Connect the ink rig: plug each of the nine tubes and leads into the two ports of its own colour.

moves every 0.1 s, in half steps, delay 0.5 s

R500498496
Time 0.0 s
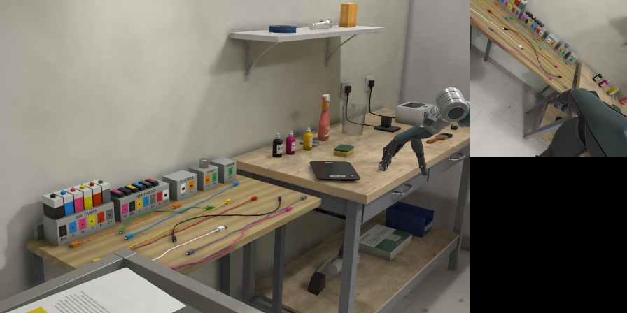C517 R622619626500600500423500564096t515488623i521606624m504606625r487607622l472604602e711612631

hold
Ri501500500r500489501l500498501
Ri502500500m501500500r500458494l502476507
R502500498i502500500m502500500r502437467l506446496
Rm502500500r503451448l507440468
Rl505463455
Rl501490466
Rl500500486
Rr500500498l500502495
R500496496r500501496l500501497
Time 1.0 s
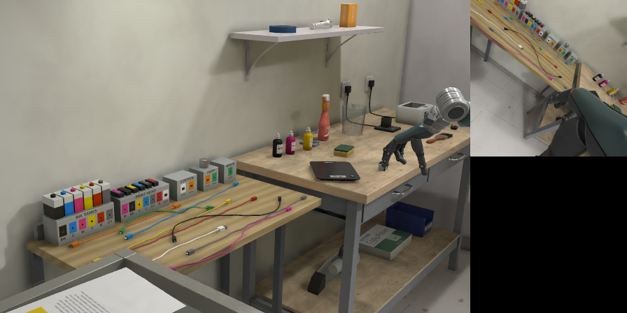C517 R622619626499600500423500564096t515488623i523605624m506606625r490540580l478541585e711612631

R500488496e500492502
R500478496r500500498e502480502
R500468496r500500499e502470502
R500458498e502462500
R500450498e500458500
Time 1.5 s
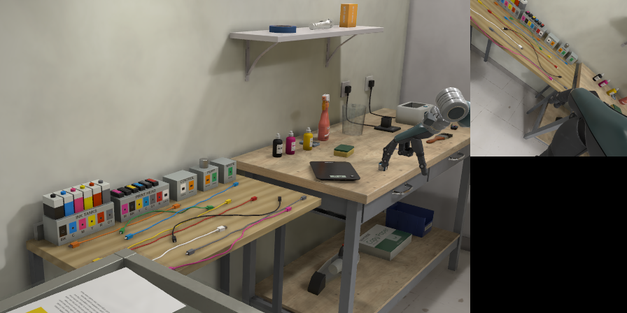C517 R622619626500600500423500564096t515488623i523606624m506606625r490540569l478539561e711612631

R500446496e498456498
R500454496e500460500
R502460496e502462502
R502460498e502462502
R500458496e500462502
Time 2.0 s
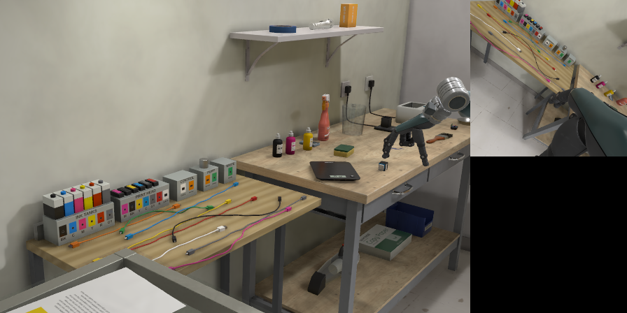C517 R622610627499600500423500564096t515488623i523606624m506606625r490540566l478539560e710603631

R500460496e500462502
R500458496e502460502
R500456496e502458502
R500454496e502458502
R500456496e500458502
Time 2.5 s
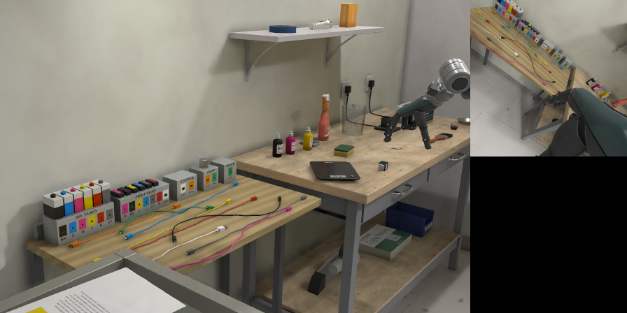C517 R622598627499600500423500564096t515488623i523606624m506606625r490540566l478539560e710591631

R500456496e502458502
R502454496e502458500
R502458496e502462502
R500458498e500462502
R500458498e500460502
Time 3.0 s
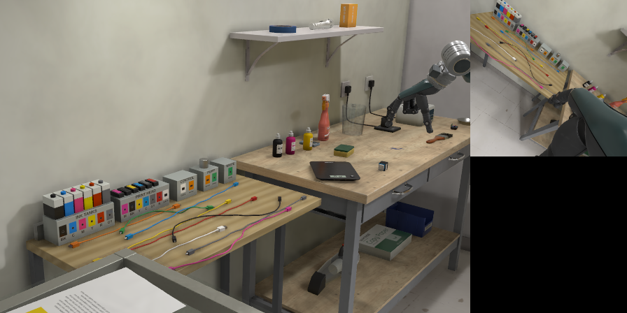C517 R622586626499600500423500564096t515488623i523606624m506606625r490540566l478539560e710580631

R500456496e502460502
R502458496e502460502
R502460496e502460502
R500464496e504462504
R500474496e504470504
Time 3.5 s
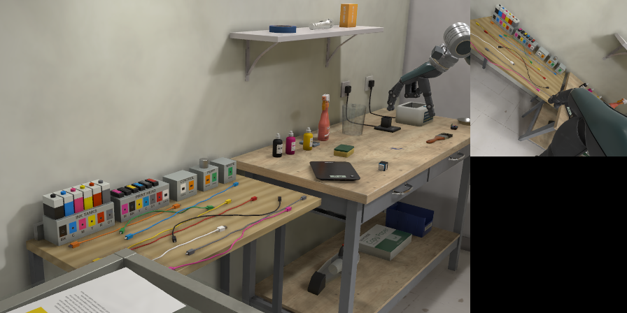C517 R622575627500600500423500564096t515488623i523606624m506606625r490540566l478539560e710568631

R500486496e502486504
hold
hold
hold
hold
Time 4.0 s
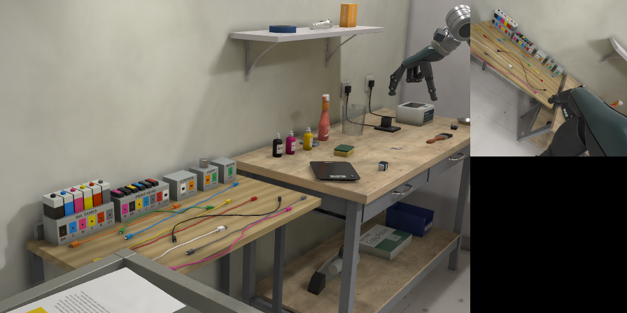C517 R622565626499600500423500564096t515488623i523606624m506606625r490540566l478539560e711557631

hold
R500496496
R500490496e502492500
R502480496e502482502
R502468496e502472502
R500460498e502464502
R500452496e500458500
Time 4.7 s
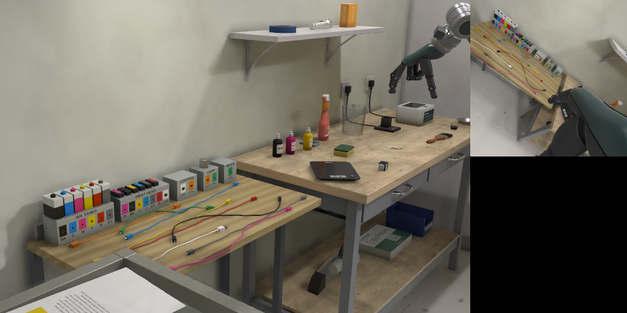C517 R622565626500600500423500564096t515488623i523606624m506606625r490540566l478539560e710557631

R500444496e498454498
R500450496e500458500
R500456496e500460502
R502456496e500460502
R502456496e502460502
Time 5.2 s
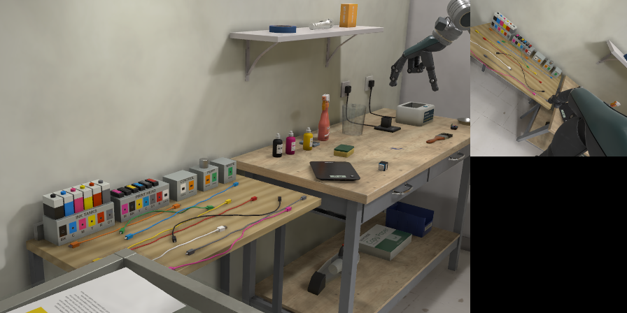C517 R622557627499600500423500564096t515488623i523606624m506606625r490540566l478539560e710548631

R500458496e502460502
R500456496e502458502
R500454496e502458502
R500454494e502458502
R500456494e502458502
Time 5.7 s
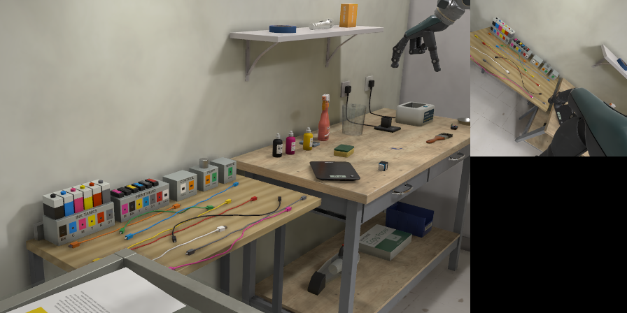C517 R622544627500600500423500564096t515488623i523606624m506606625r490540566l478539560e710536631

R502454496e502458500
R502456496e502462502
R500460496e502462502
R500458496e502462502
R500456496e502462502
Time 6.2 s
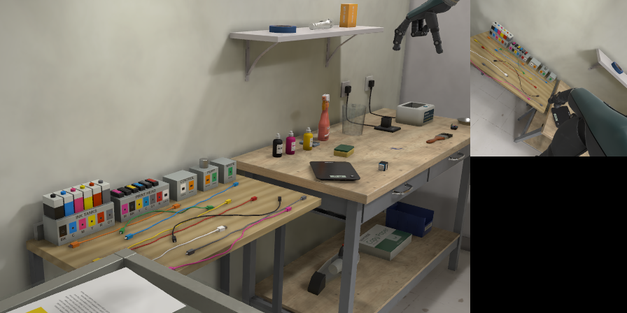C517 R622531626499600500423500564096t515488623i523606624m506606625r490540566l478539560e710524631

R500456496e500460502
R500458496e502460502
R502460496e502462502
R502466496e504466504
R502476496e504472506
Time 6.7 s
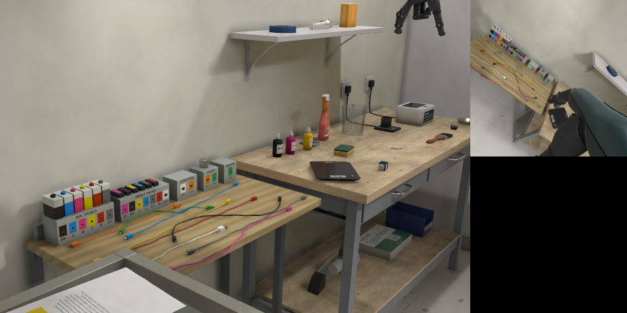C517 R622521627499600500423500564096t515488623i523606624m506606625r490540566l478539560e710513631

R500486496e504484504
hold
hold
hold
R502498494
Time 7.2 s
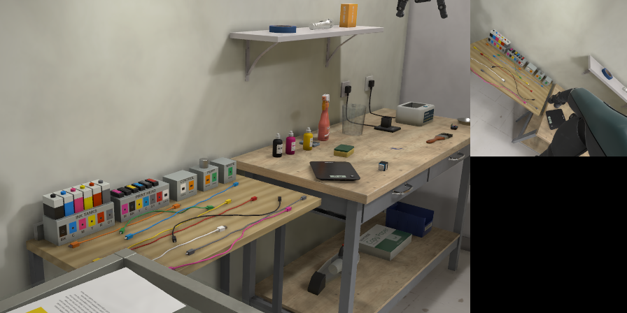C517 R622511627499600500423500564096t515488623i523606624m506606625r490540566l478539560e711503631

hold
hold
R500496496502498502500
R498492496504496504500
R496488494506494504500
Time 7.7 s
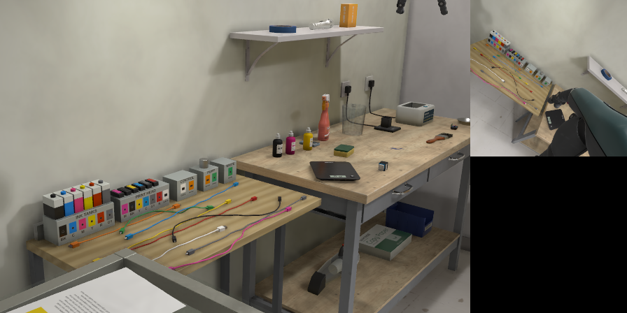C517 R622510627500600500423500564096t515488623i523606624m506606625r490540566l478539560e711502631

R494484494508490505500e496512506
R492480495511486509500e497518510
R492476497513484513500e499516510
R492468495515482515500e501516510
R494462494519482517500e499518510
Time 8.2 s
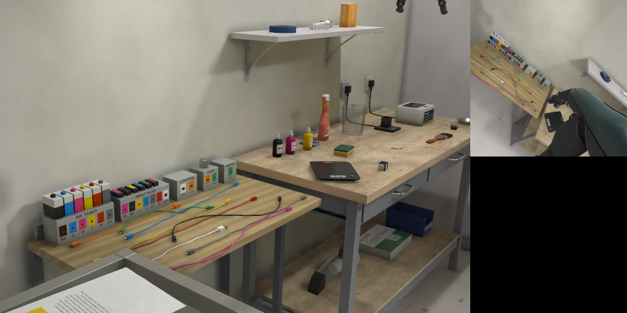C517 R621509627498600503421497562096t515488623i523606624m506606625r490540566l478539560e711502631

R492456497523480518500e497522512
R488450501530478522500e497526514
R476450504538480525500e495528514
R464458503544482527500e489530515
R448472498548484526500e485528513
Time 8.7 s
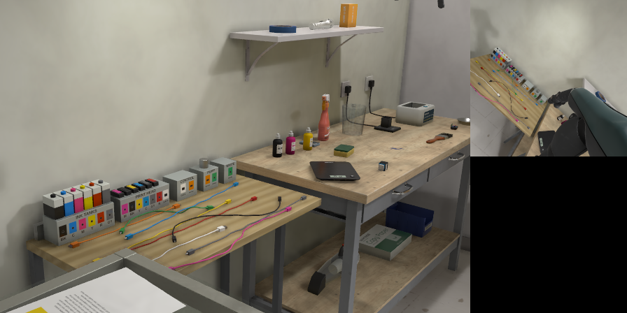C517 R619501627485598514415480548096t515488623i523606624m506606625r490540566l478539560e710506634

R435486489550486524500e481526511
R428494477552486522500
R427500461554482522500
R430504447556476522500
R437508437558472524500
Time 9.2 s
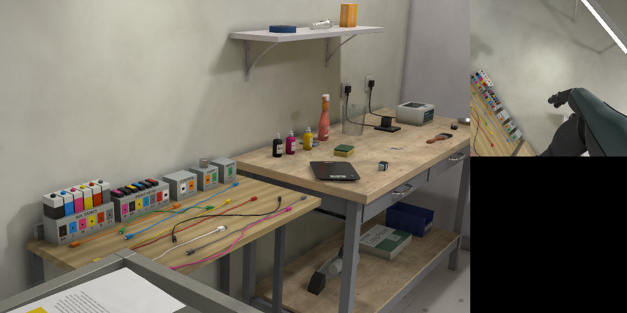C517 R610489629459581542416448519096t515488623i523606624m506606625r490540566l478539560e707512637

R447508434560468526500e489536511
R460510445558466524500e503536512
R475514464554468520500e517540515
R486526479547470517500e527544516
R491542485547470511500e531542514
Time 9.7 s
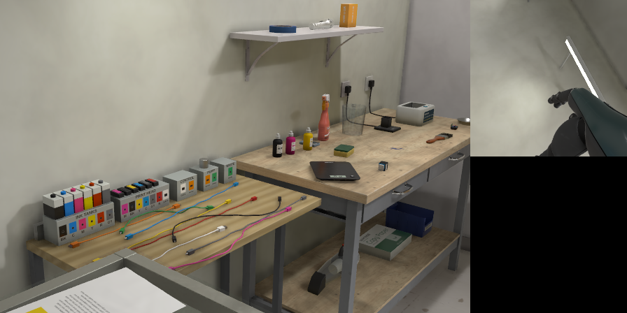C517 R590488619435542563430434473096t515488623i523606624m506606625r490540566l478539560e699519639

R495558482546468505500e533540512
R498576478546466501500e533540510
R504594474548464496500e533538508
R514610471548464492500
R524624470547462488500
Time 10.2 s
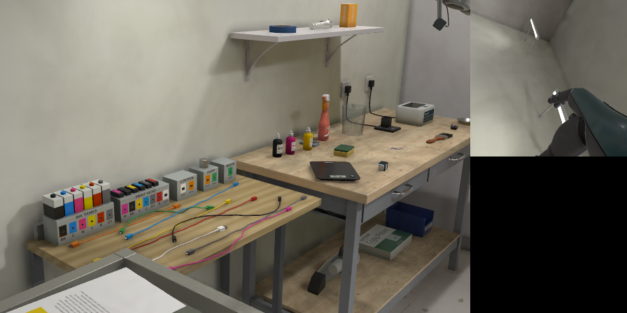C517 R583493610414501551456449426096t515488623i523606624m506606625r490540566l478539560e703529642

R536638469545460483500e534532501
R548648470545458479500e538532501
R558658470544456475500e532530500
R569662461546450472500e522520498
R578666440552442470500e502514500
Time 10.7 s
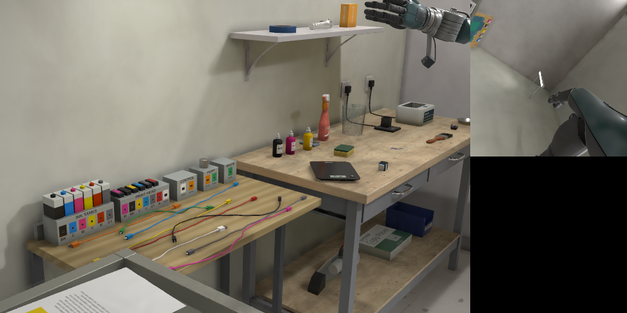C517 R585520602402489517484489402096t515488623i523606624m506606625r490540566l478539560e712539644

R586662413560430473500e474508502
R588654395567418479500
R589638399569410485500
R588620419569410489500
R584604448568412491500
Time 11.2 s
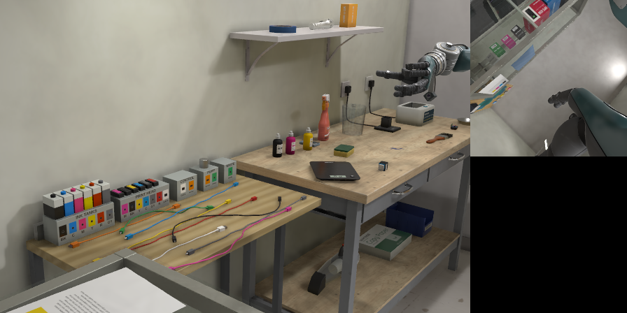C517 R603563591405513472530530410096t515488623i523606624m506606625r490540566l478539560e719546644

R580590474564414493500
R570576499562420493500
R559560516558426496500
R546546527556430496500
R535534534552436496500
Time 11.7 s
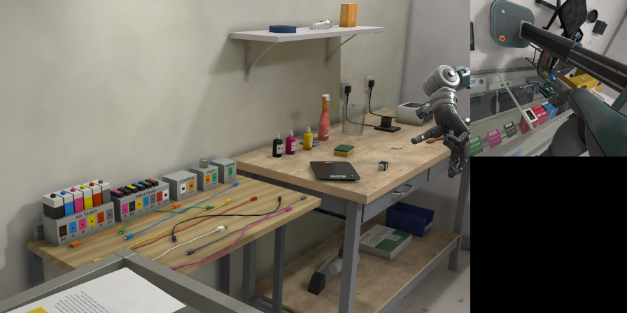C517 R629601569450554433580558487096t515488623i523606624m506606625r490540566l478539560e700543644

R523522538548442496500
R513512537544448497500
R507506534540452497500
R500500530536458499500
R498496526532464500500
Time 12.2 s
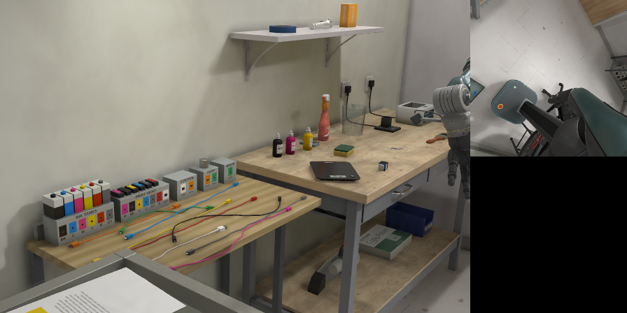C517 R645617576495587451562541567096t515488623i523606624m506606625r490540566l478539560e682537639

R496494522528470500500e470490480
R495492516522476500500e479494486
R497494510518482501500e483496489
R496494506514488501500
R496496502508492501500
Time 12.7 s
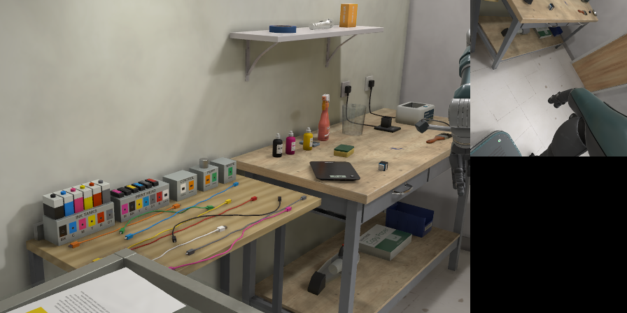C517 R647619588510598486527511596096t515488623i523606624m506606625r490540566l478539560e669531632

hold
hold
hold
hold
hold
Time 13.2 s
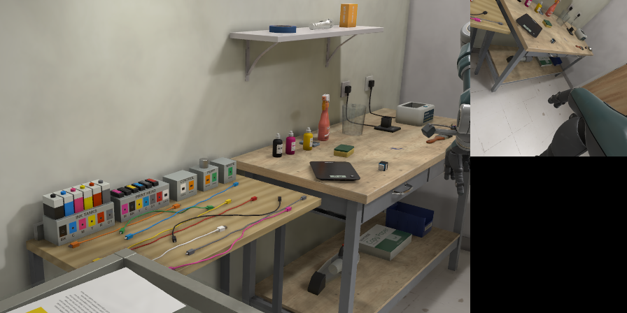C517 R646618592510599503511496599096t515488623i523606624m506606625r490540566l478539560e665530629

R502498494
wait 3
B501497500
B504490500
B509480500
B513470500
